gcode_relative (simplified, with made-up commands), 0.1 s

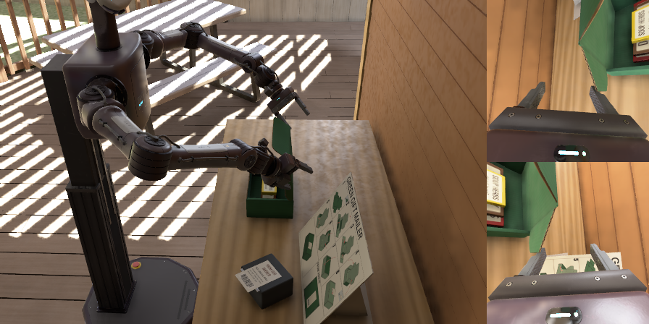R 646 -134 1026, 63 46 -63, 71 0 71, 84. L 653 248 1026, 62 -47 -63, -70 2 -71, 85. Base. Camera 578 -1402 1950, -7 82 -56, 100 7 -2

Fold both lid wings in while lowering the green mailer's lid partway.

T1 G91 G1 X-6.5 Y3.6 Z-0.8 A0.0 B0.0 C0.0 S84.6
T2 G91 G1 X-6.9 Y-3.0 Z-0.8 A0.0 B0.0 C0.0 S85.0
